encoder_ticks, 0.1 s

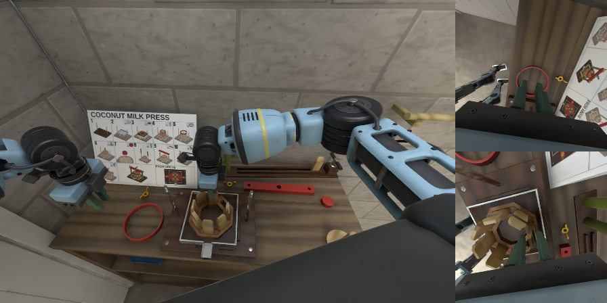R joints 103 20 -103 94 85 -76 5, 464 -61 118, 0 1 -100, 94 -35 0, 22. L joints 119 45 -116 103 -86 73 -56, 479 252 172, -1 2 -100, 94 -35 -2, 18. Torso joints 475. Base. Head -16 45. Camera 144 -22 618, 68 -19 -71, -27 -96 0
3216,2281,877,3120,3011,1187,2110,22,3402,2563,732,3216,1074,2876,1415,18,475,0,0,2048,1867,2559

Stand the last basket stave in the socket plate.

3222,2283,882,3125,3016,1181,2111,22,3402,2563,732,3216,1074,2876,1416,18,475,0,0,2048,1867,2559
